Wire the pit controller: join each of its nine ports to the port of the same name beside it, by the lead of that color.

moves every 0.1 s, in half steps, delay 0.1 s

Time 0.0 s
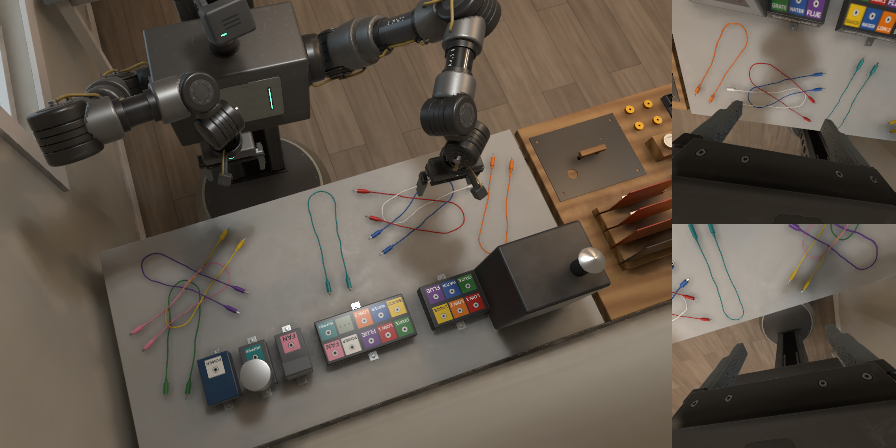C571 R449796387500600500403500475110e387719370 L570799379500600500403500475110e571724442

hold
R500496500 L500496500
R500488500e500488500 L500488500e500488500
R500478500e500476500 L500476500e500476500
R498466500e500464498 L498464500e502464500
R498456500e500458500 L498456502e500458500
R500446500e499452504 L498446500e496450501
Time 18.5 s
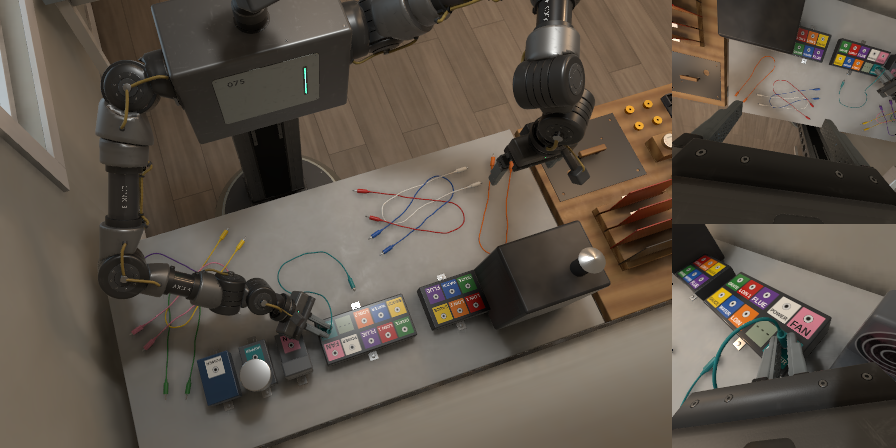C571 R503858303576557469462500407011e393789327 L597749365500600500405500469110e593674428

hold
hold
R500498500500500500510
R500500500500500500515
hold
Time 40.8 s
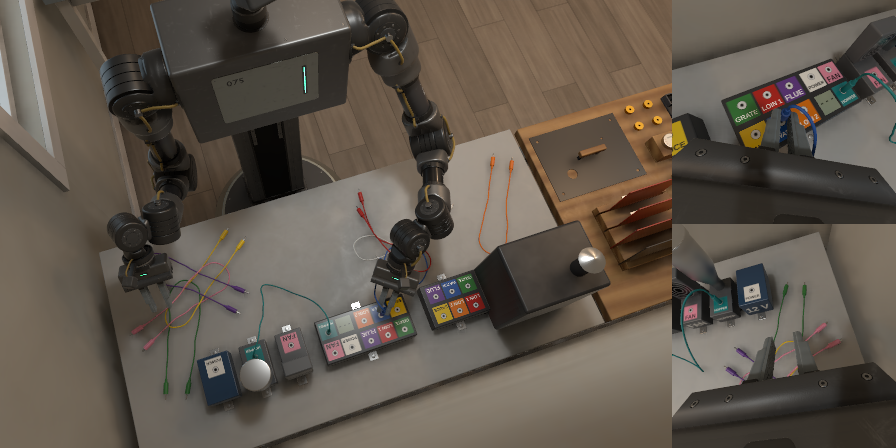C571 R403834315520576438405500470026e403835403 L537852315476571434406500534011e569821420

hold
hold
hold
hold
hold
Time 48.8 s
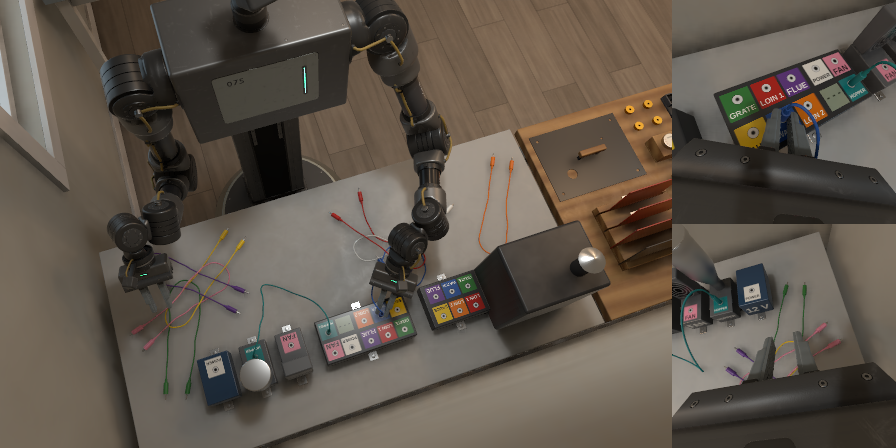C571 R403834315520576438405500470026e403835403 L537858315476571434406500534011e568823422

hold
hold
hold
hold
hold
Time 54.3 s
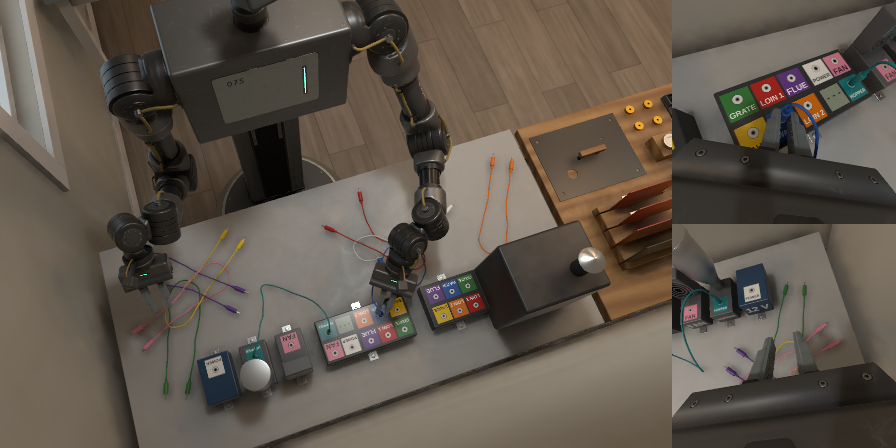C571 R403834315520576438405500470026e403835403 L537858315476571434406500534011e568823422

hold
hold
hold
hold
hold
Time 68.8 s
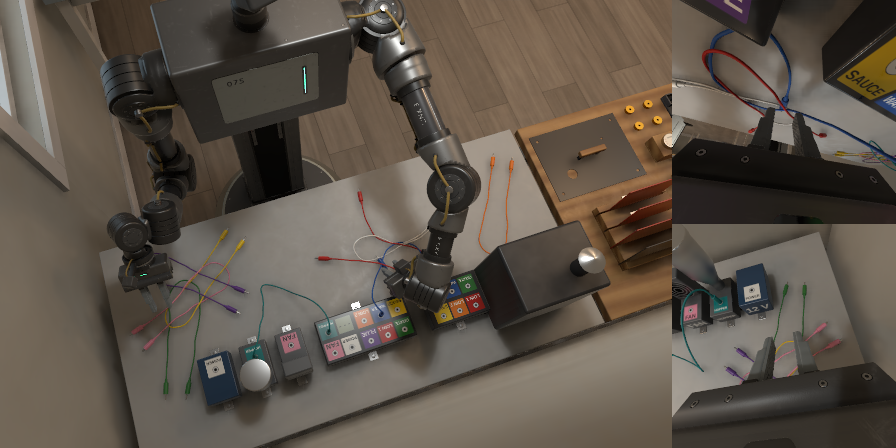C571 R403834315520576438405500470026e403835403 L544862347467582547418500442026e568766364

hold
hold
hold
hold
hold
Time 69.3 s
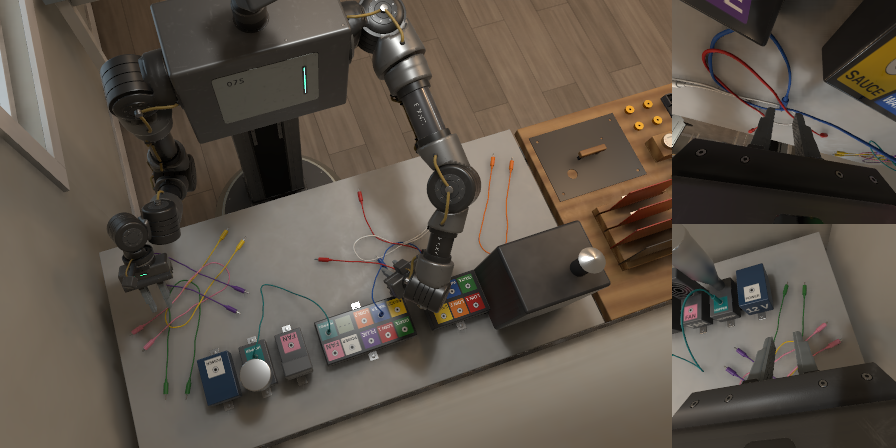C571 R403834315520576438405500470026e403835403 L544861347467582547418500442026e568766364

hold
hold
hold
hold
hold
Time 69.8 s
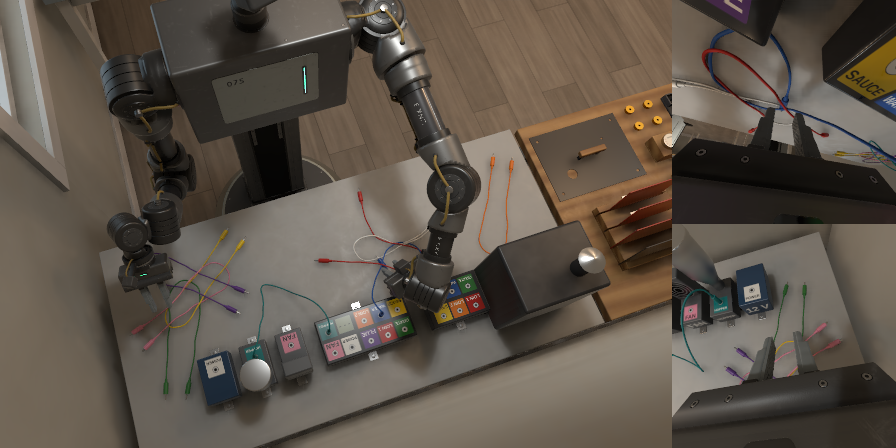C571 R403834315520576438405500470026e403835403 L544861347467582547418500442026e568766364

hold
hold
hold
hold
hold
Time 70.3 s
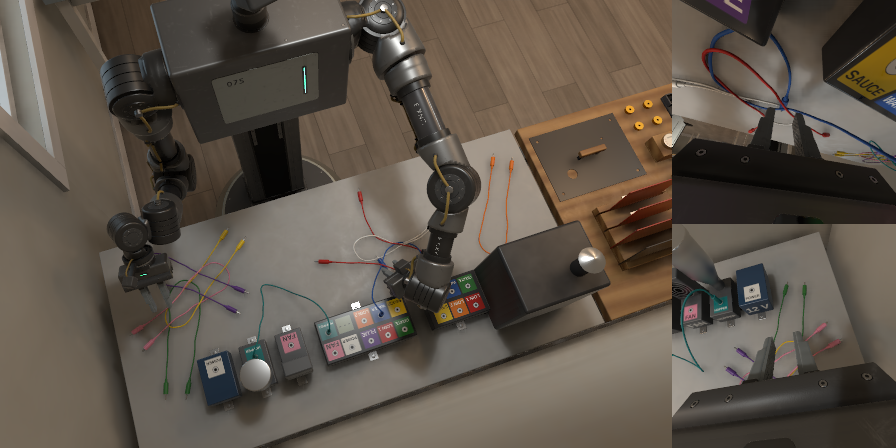C571 R403834315520576438405500470026e403835403 L544861347467582547418500442026e568766364

hold
hold
hold
hold
hold
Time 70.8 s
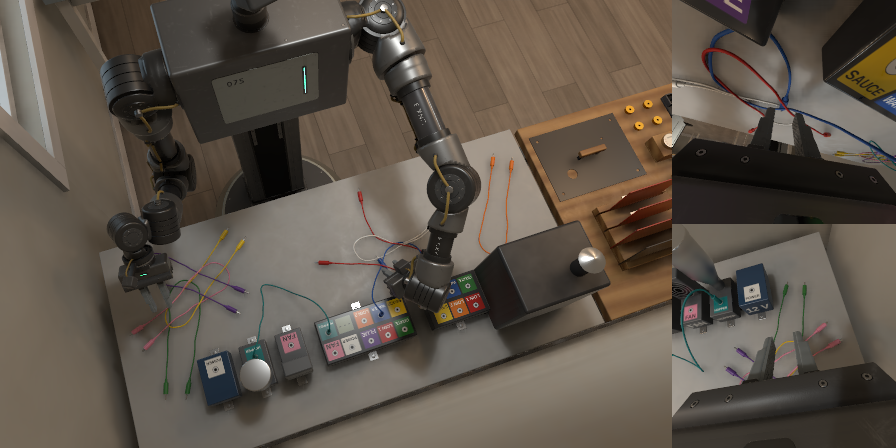C571 R403834315520576438405500470026e403835403 L544861347467582547418500442026e568766364

hold
L500500500500500500508
hold
hold
hold
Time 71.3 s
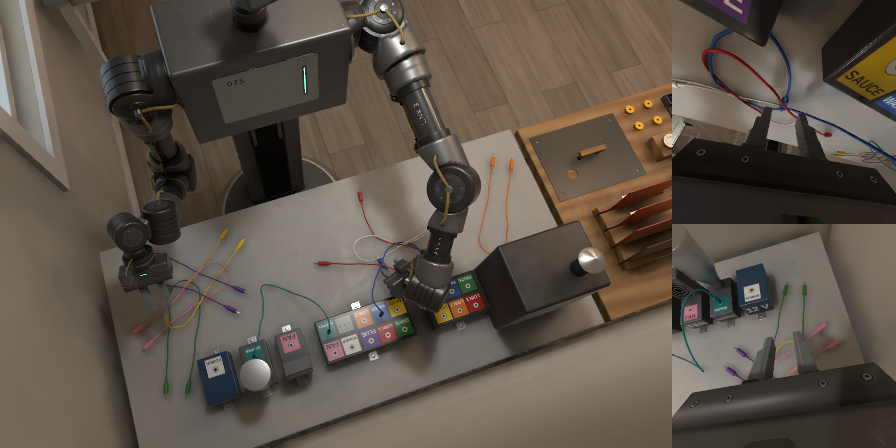C571 R403834315520576438405500470026e403835403 L544862347467582547418500442034e567766364

hold
L495506507505486505500
L490512514510468511500
L487522518515454516500
L489526518517450517500
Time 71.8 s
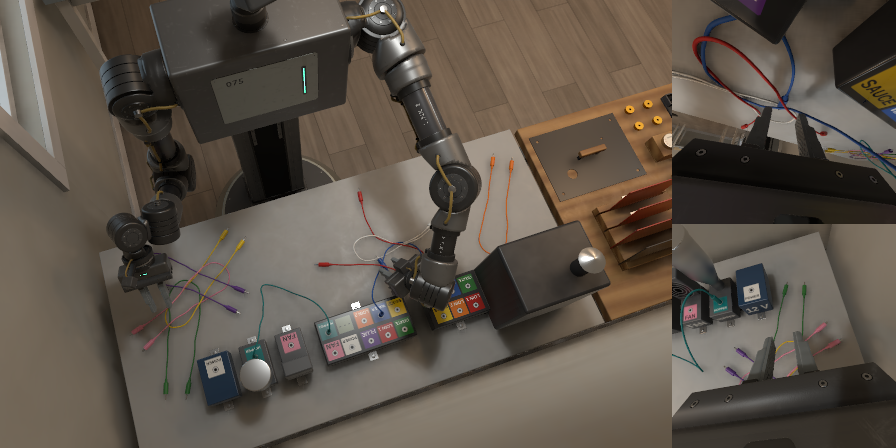C571 R403834315520576438405501470026e403835403 L542864349454577544430499429034e571771368

L489532516514464514500
L488534510507482507466
L490524504
hold
L500502500
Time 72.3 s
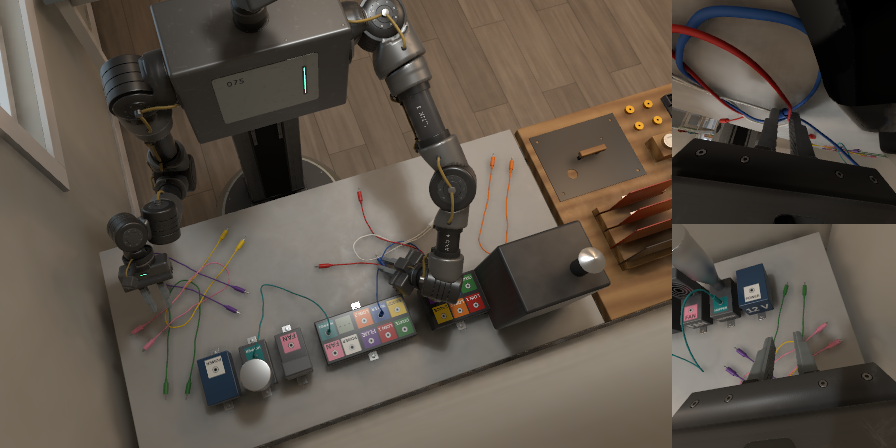C571 R403834315520576438405501470026e403835403 L540870351442571541443501418012e570779371

hold
hold
hold
hold
L486502511
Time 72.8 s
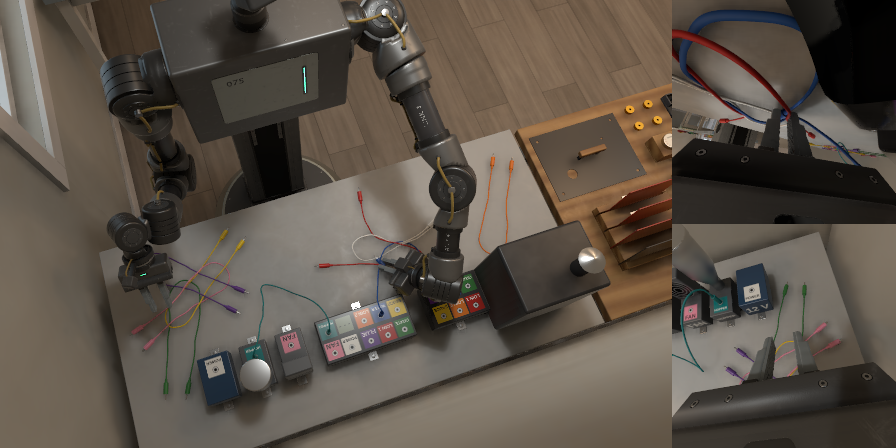C571 R403834315520576438405501470026e403835403 L540870351442571541443500418011e570779371

L471502521
L458502529
L459496531
L464474526
L475454518
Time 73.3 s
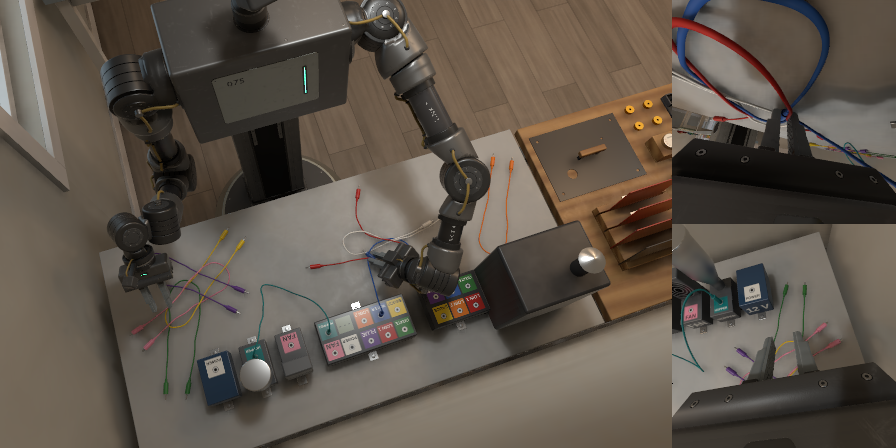C571 R403834315520576438405500470026e403835403 L531868357443571540443500418011e579781378

L486444511e537472516
L495450505
L498468502
hold
hold
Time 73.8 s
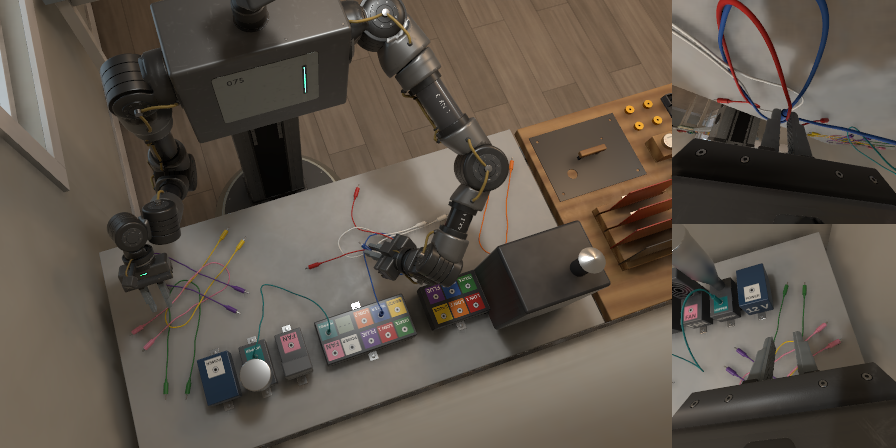C571 R403834315520576438405500470026e403835403 L530859358443571540443501418011e586776380

hold
hold
L500522500
L500544500
L500556500
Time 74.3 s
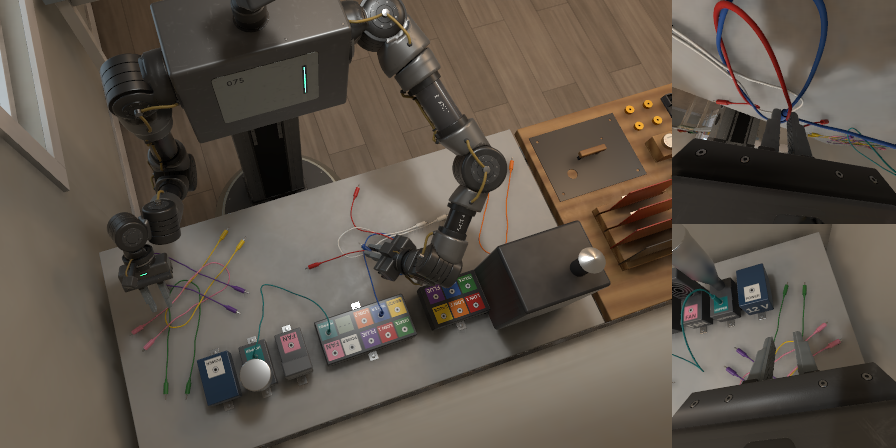C571 R403834315520576438405500470026e403835403 L530861358442571541443500418011e585776380

L500550500
L498534502
hold
L500502500
hold
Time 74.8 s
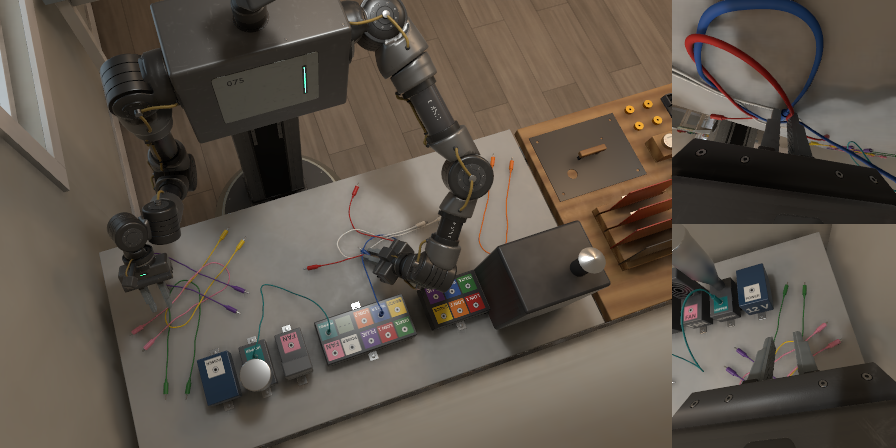C571 R403834315520576438405500470026e403835403 L530869358442571541443500418011e579781378

hold
hold
L498502502500500500523
hold
hold
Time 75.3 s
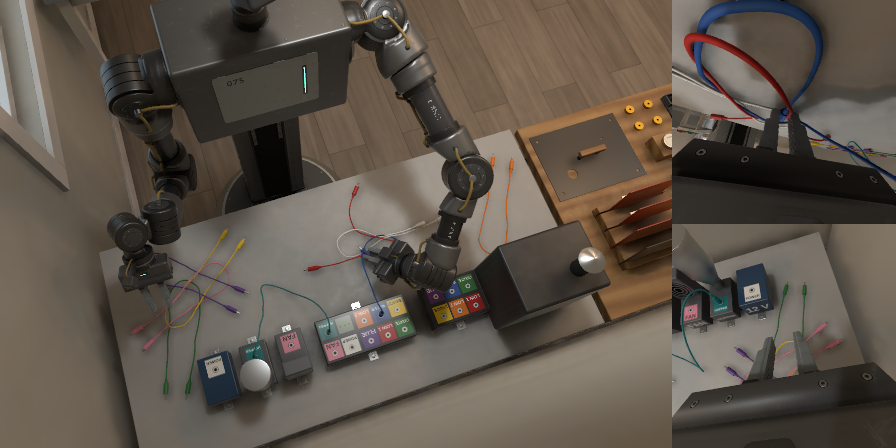C571 R403834315520576438405500470026e403835403 L530870358442571541443500418028e579782378

hold
hold
hold
L504490497500500500492
L509470492
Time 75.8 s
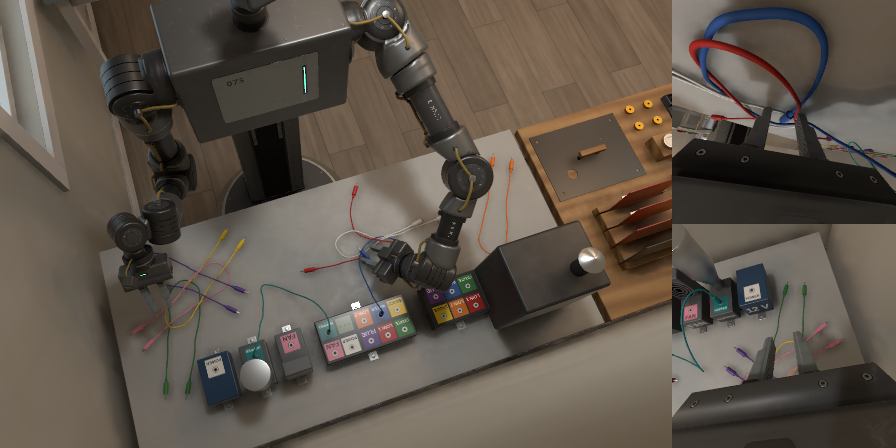C571 R403834315520576438405500470026e403835403 L530869358442571541443500418034e579781378

L518458487
L529458479
L528470483
L516484489
L504496497
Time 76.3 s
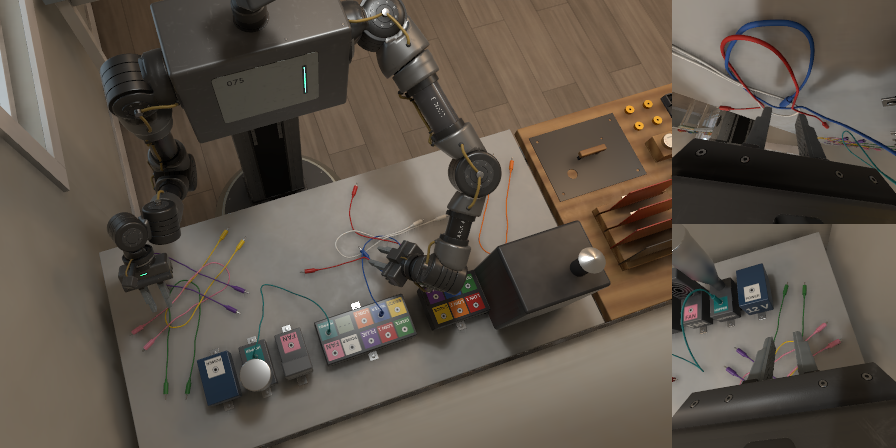C571 R403834315520576438405500470026e403835403 L535861355442571541443500418030e581776377

hold
hold
hold
hold
L487510508500516500500
L477520518500532500500e449490462
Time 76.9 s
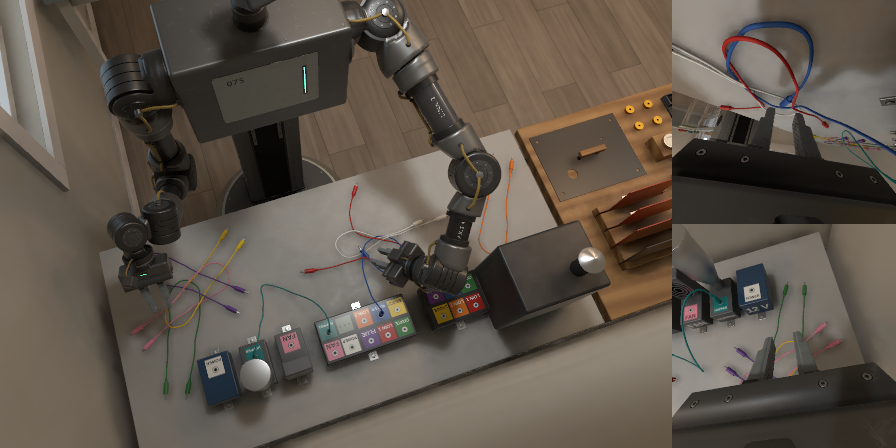C571 R403834315520576438405500470026e403835403 L535861355442571541442500418026e581776377

L467528522500540500500e431490453
L471532521500536500500
L478534516500522500500
L492530512
L499518506
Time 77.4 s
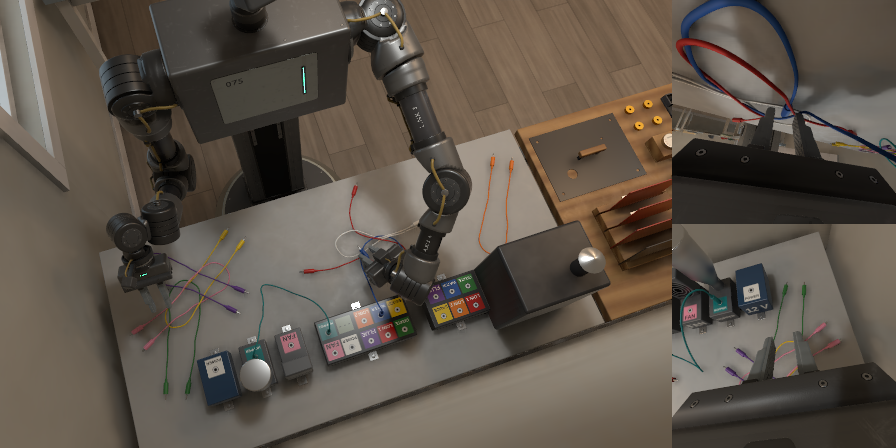C571 R403834315520576438405501470026e403835403 L528869359455571555423500436026e566777368

L501508504
L498502502500502500500
L498502502500502500474
hold
hold
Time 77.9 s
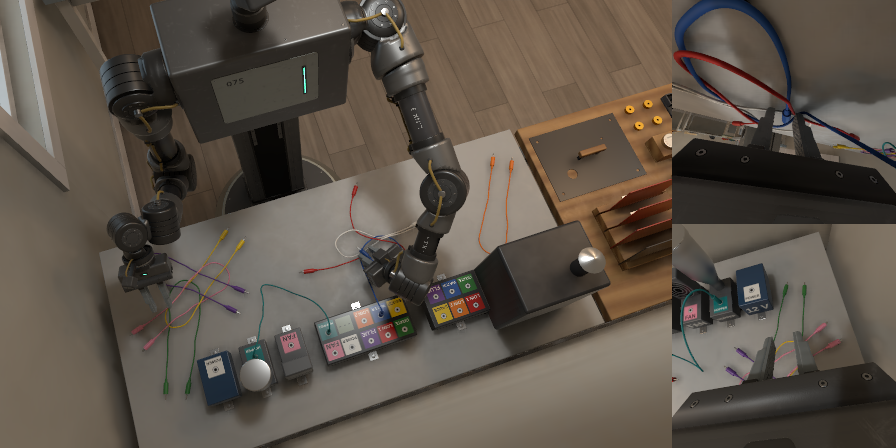C571 R403834315520576438405501470026e403835403 L528870359455571555423500436016e565777368

hold
hold
hold
hold
hold
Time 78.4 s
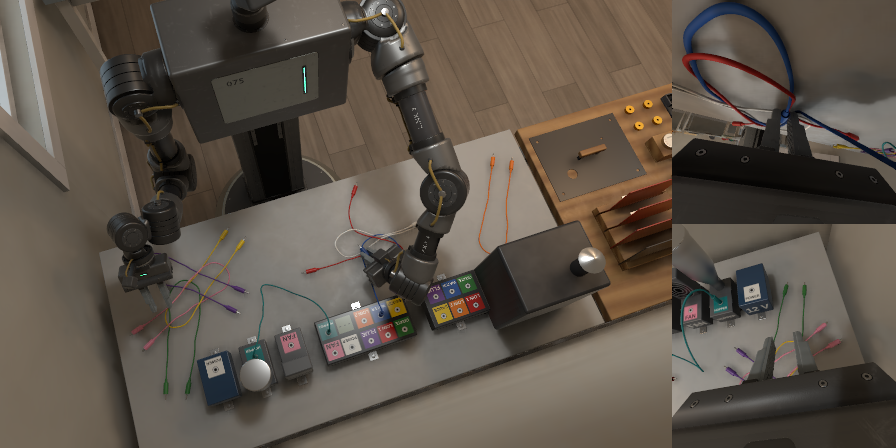C571 R403834315520576438405500470026e403835403 L528870359455571555423500436011e565777368

L511500490
L521500478
L527500469
L529494465
L523472470
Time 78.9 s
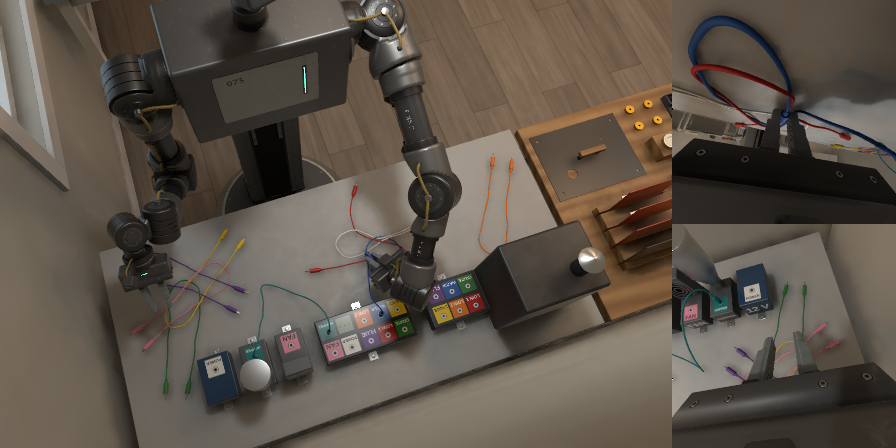C571 R403834315520576438405500470026e403835403 L533870354455570555423500436011e557777364

L517450479
L509444490e540452495
L504454497e541456501
L500472500500500500500
hold
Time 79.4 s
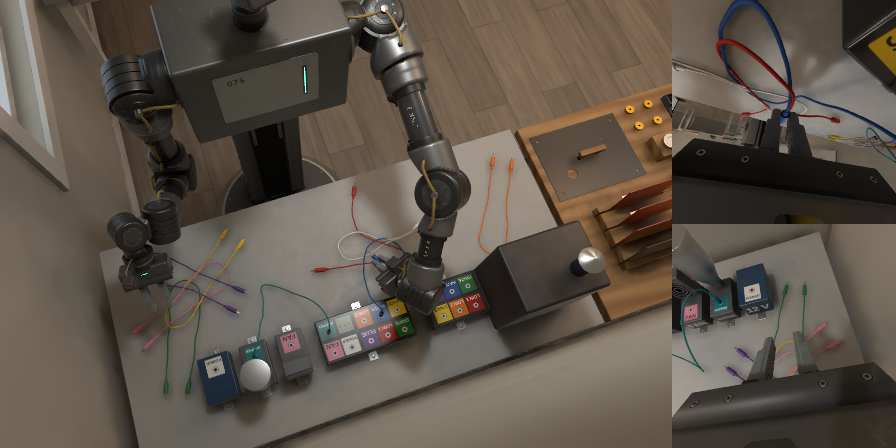C571 R403834315520576438405500470026e403835403 L535859351455571554423500436011e563768363

hold
hold
L500500502
hold
hold
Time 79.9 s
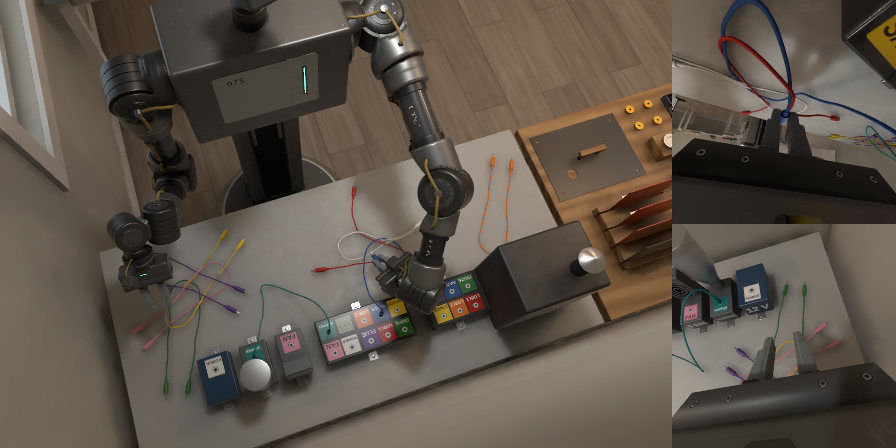C571 R403834315520576438405500470026e403835403 L535859351455571555423500436011e564768363

L506478501
L512454502496500499500
L525440506483502495500
L538440508466504490500
L550444506451504484500
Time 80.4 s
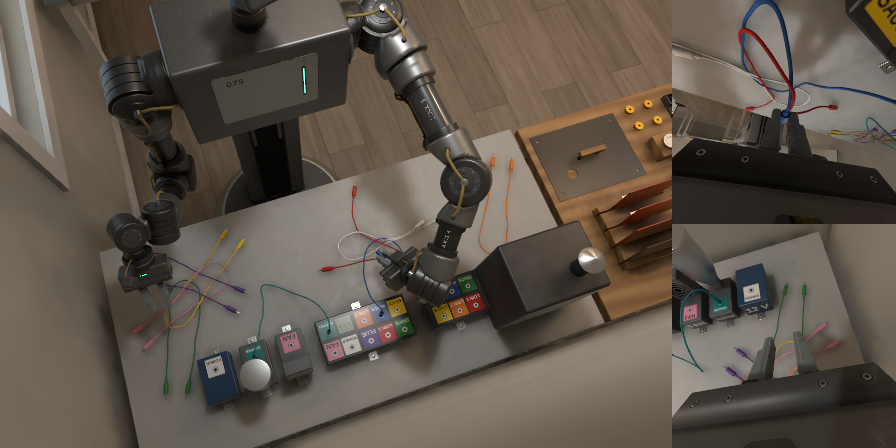C571 R403834315520576439405501470026e403835403 L539850352458576550422498437011e574762366

L557450501437506478500
L562458494426510472500
L575466477419512465500
L589472461418514459500
L602482442421514454500
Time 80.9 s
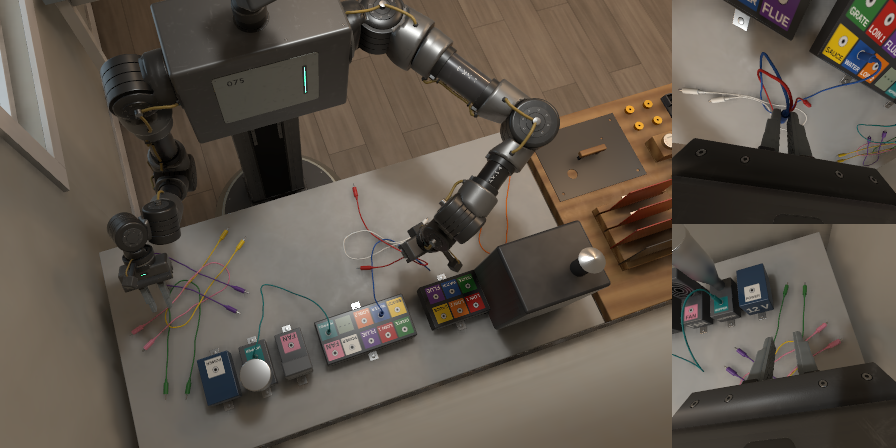C571 R403834315520576438405501470026e403835403 L558839348484598492414482452011e607749395

L612490428423514452500
L609500425429512449500
L602508432435510450500
L573536453450506458500e514564560
L545568476467504471500e500568538
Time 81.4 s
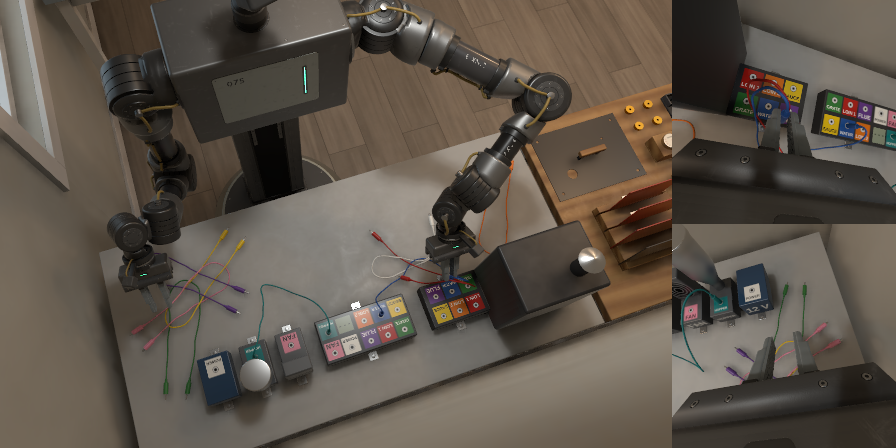C571 R403834315520576438405500470026e403835403 L582840332517578439405495468011e615758413

L517574491483502483500
L506560497492502491500
L498544500
L498536502
L498520500498500500500
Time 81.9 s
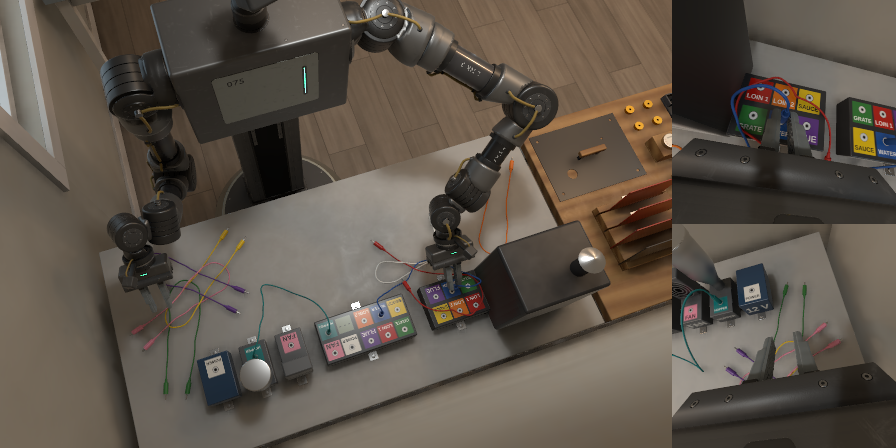C571 R403834315520576438405500470026e403835403 L584853331522571433405500469011e613768415

hold
hold
hold
hold
hold
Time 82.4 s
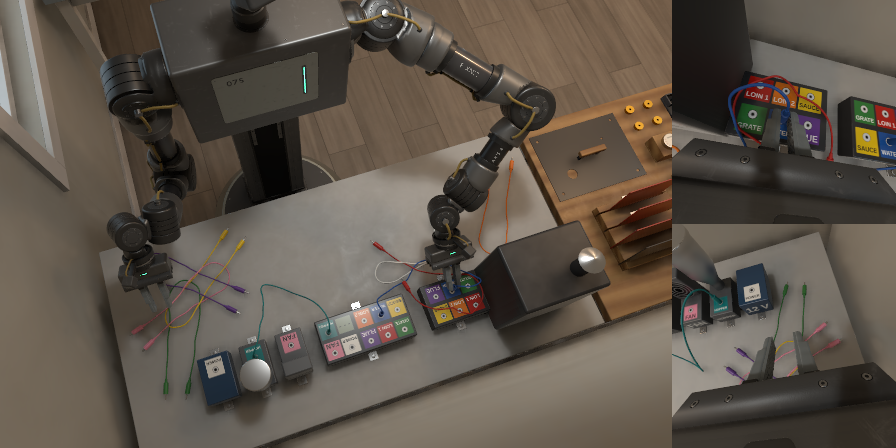C571 R403834315520576438405500470026e403835403 L584853331522570432405500469011e613769415

hold
L500498500
L500492500
L501490496
L501494492
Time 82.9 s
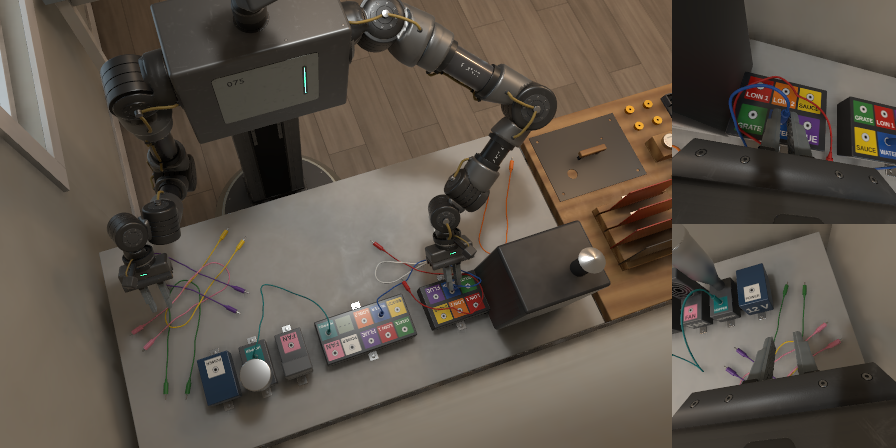C571 R403834315520576438405500470026e403835403 L584852330522570433405500469011e613768415

L501502494
L501510496
L500514500
L500512500
hold
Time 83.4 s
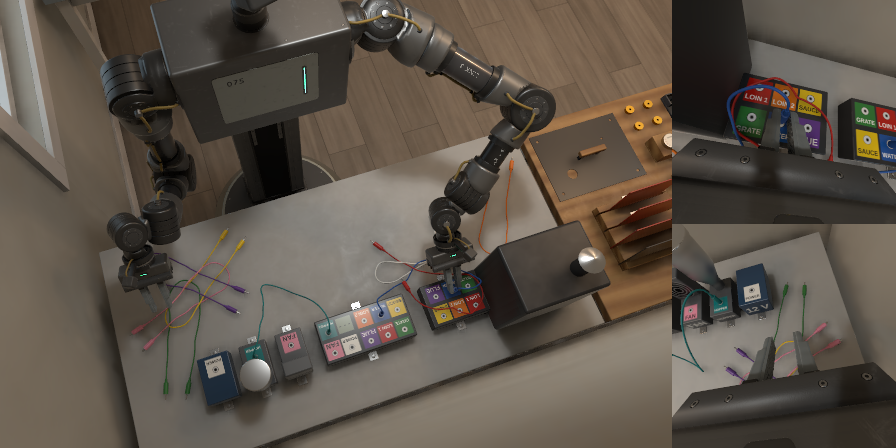C571 R403834315520576438405500470026e403835403 L585854329522570433405500469011e613769414

hold
hold
L497500505502500500507
L495500509
L496500511
hold
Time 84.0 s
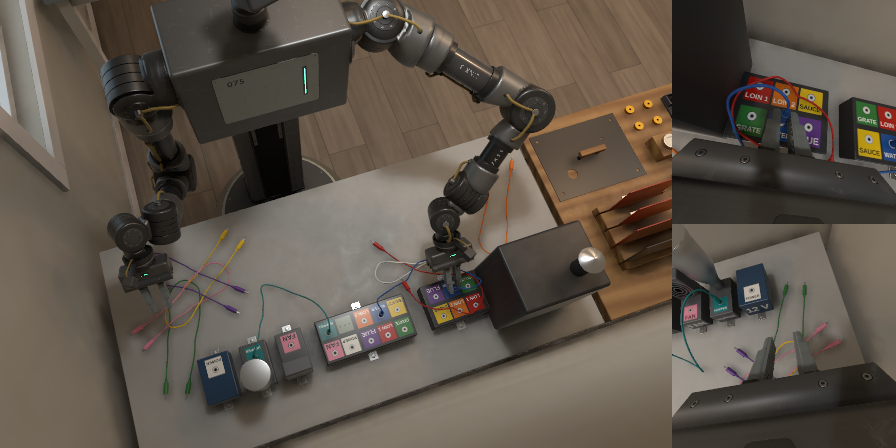C571 R403834315520576438405500470026e403835403 L584854330522570433405501469012e613769415

hold
hold
hold
hold
hold
L500500498500500500490
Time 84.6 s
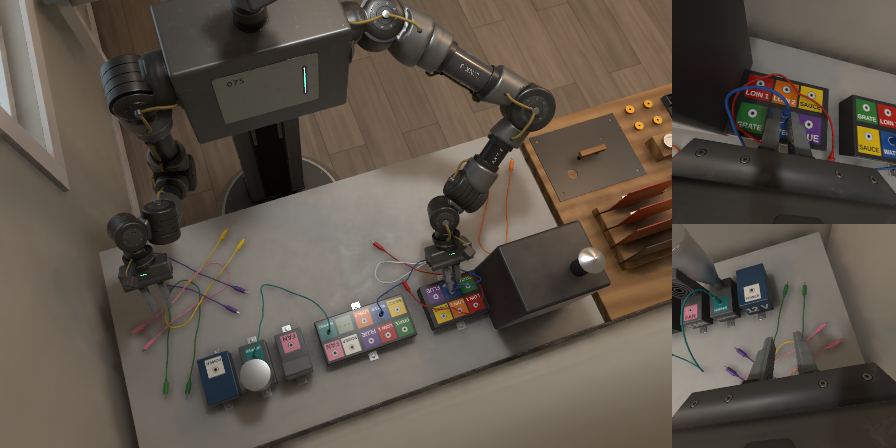C571 R403834315520576438405500470026e403835403 L584854331522571433405500469012e613769415

hold
hold
L502500498
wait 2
L500508498
L500516500e497502494
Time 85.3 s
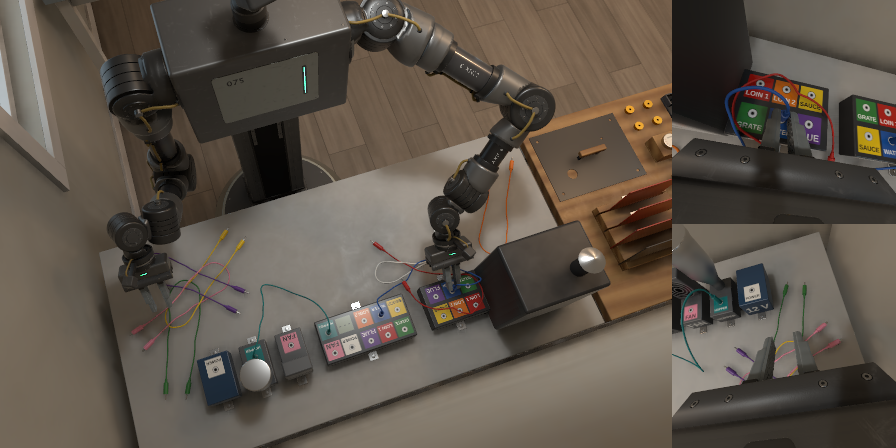C571 R403834315520576438405500470026e403835403 L584854331522571433405500469011e613769415

L500522500
L500524500
L500528500
L500528502
hold
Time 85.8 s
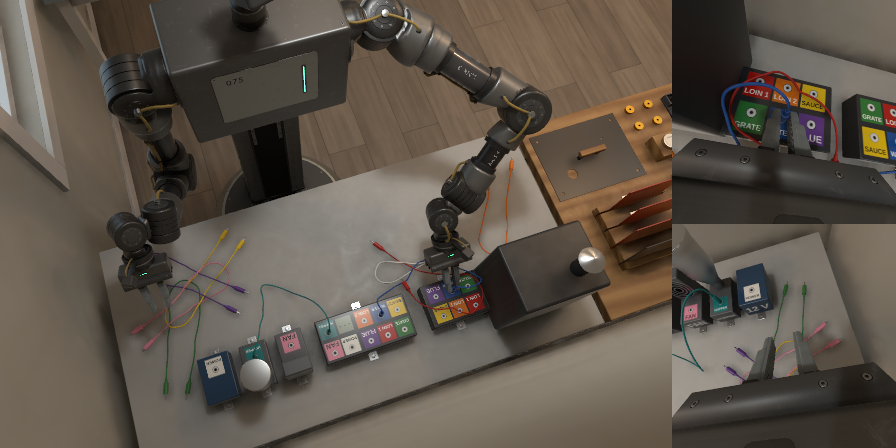C571 R403834315520576438405500470026e403835403 L584857330523569432405500468011e612771414

hold
L498522502
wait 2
L498510502
L498498502
L498496502505502503500
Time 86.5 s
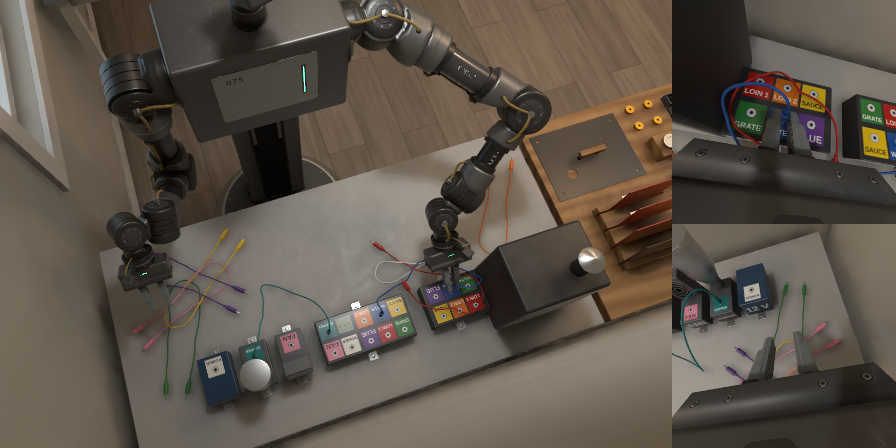C571 R403834315520576438405500470026e403835403 L585857330523570432405501469011e612771414

hold
hold
hold
hold
L498496500500500500510
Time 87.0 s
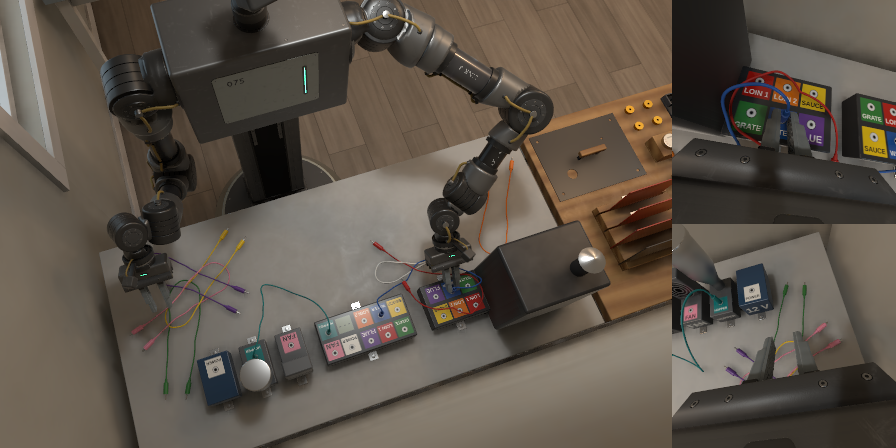C571 R403834315520576438405500470026e403835403 L585857330522571433405500469011e612770414

L500498500500500500515
hold
L500500500
hold
L498498502
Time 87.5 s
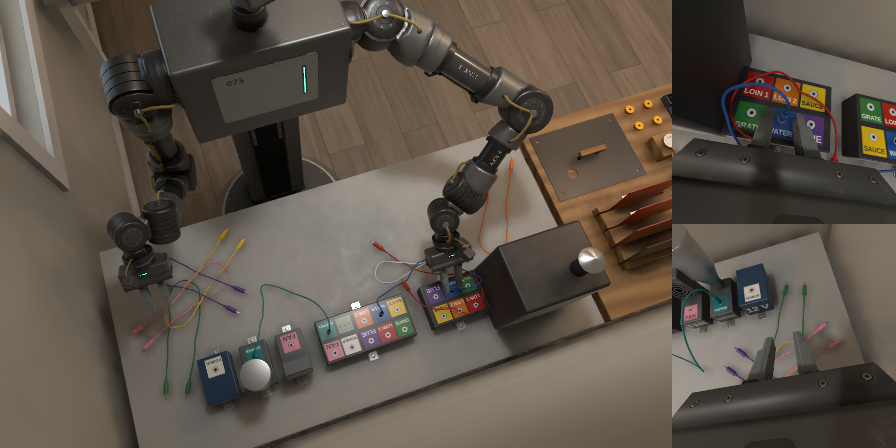C571 R403834315520576438405500470026e403835403 L585857330522571433405500469026e612770414

L495480517
L488454535500502498500
L484420549505510491500e526450532
L480398552509520480500e527432526
L479418534518540461500
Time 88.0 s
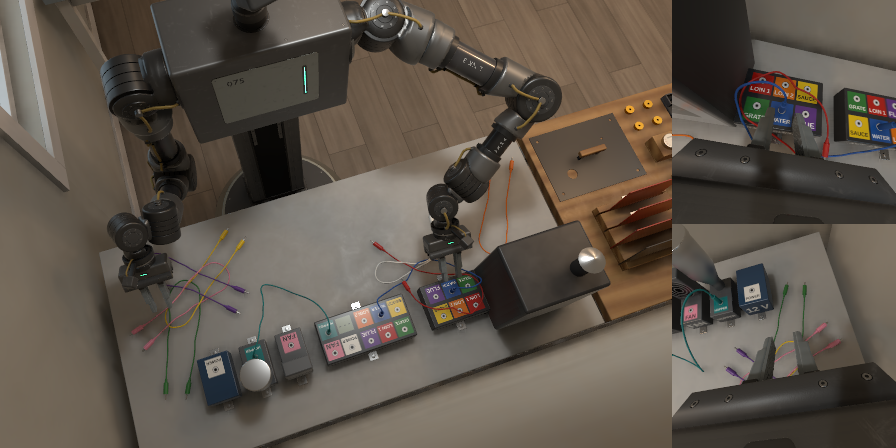C571 R403834315520576438405500470026e403835403 L582846337522571433404504473026e615765419

L474458515525558443500
L471492499531570434500
L470506493533572432500e475480423
L472508491531572434500e468476418
L472508491532572436500e468476418
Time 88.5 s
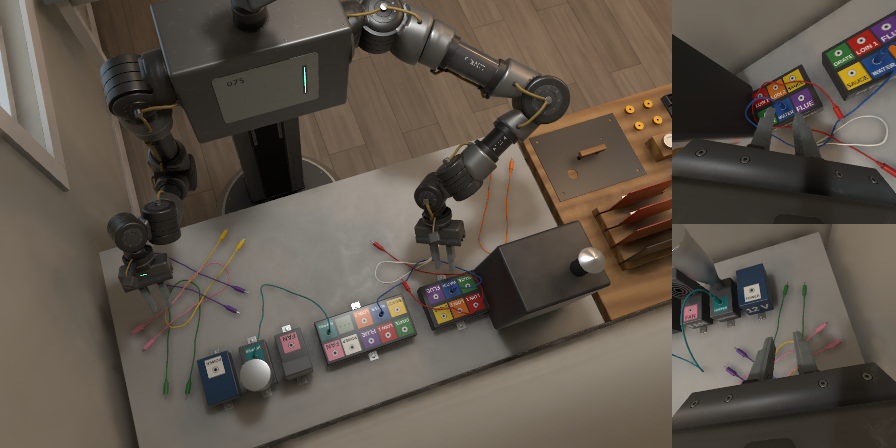C571 R403834315520576438405500470026e403835403 L575838340524574437419551529026e615756411

L470508493534574437500e460478420
L468510491534574439500e452478419
L470510489534574439500e450476417
L470508489532574440500e444476420
L468508489535576441500e443482428
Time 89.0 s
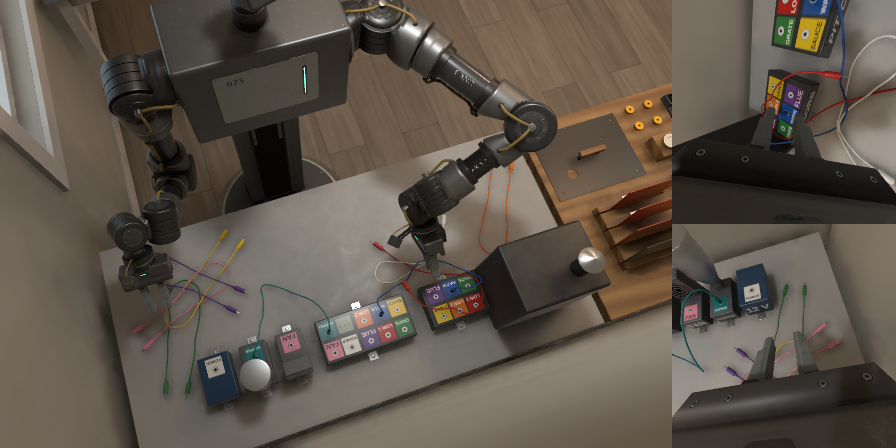C571 R403834315520576438405500470026e403835403 L567840337526578443497560580026e602749387

L466508490535576443500e450498444
L466510490535576445500
L464518490535578445500
L470548491532574450500e456536469
L479576493529566457500e467560485
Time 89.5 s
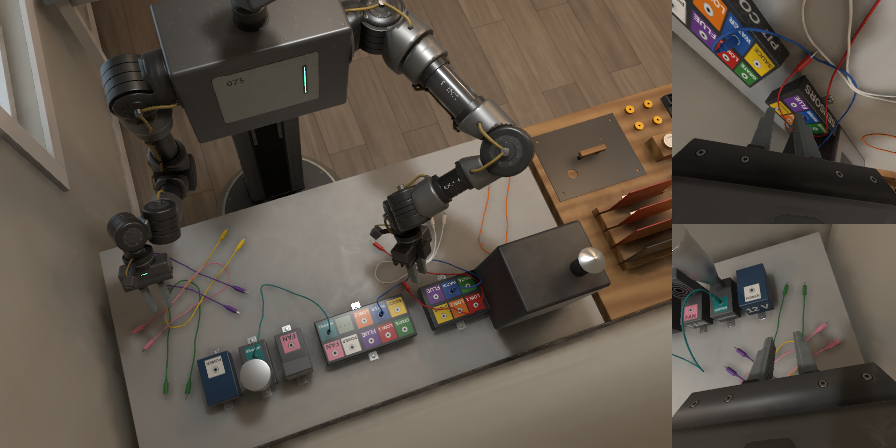C571 R403834315520576438405500470026e403835403 L559845334528581448570519569026e589750374

L489584498521546470500e484568501
L496568499513530482500e493558509
L500538502e500536512
L500514502502504498500e503516508
hold
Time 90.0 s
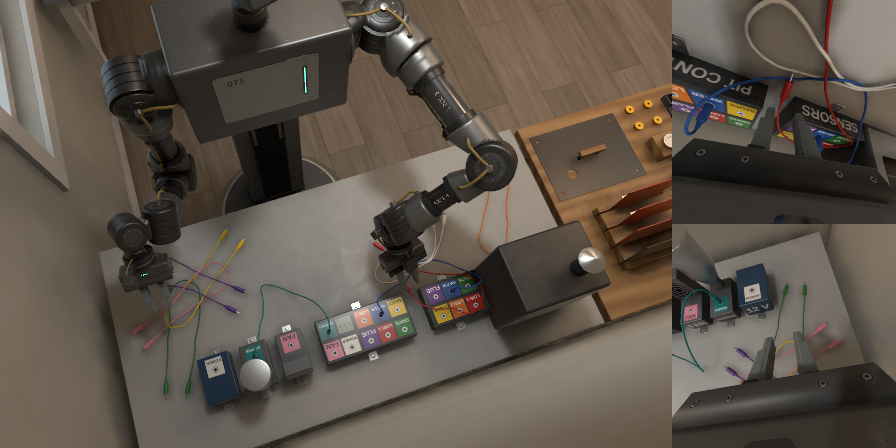C571 R403834315520576438405500470026e403835403 L557859334529582451586500551026e587761375

hold
hold
L500500500500500500496
hold
L498502500507502503500
L498506500518504509500
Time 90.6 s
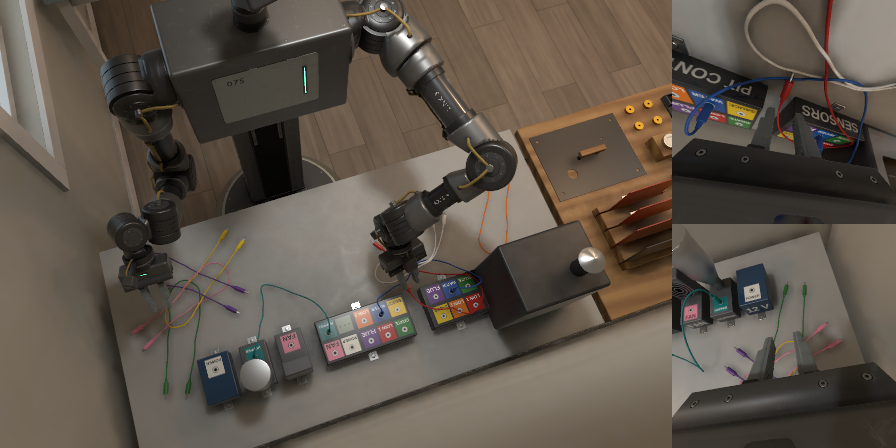C571 R403834315520576438405500470026e403835403 L557859334529582451586500551026e587762375

L498508500529506513500
L498510500536506518500
L498512500538506520500
L498510500540508520500
L496510503538508520500
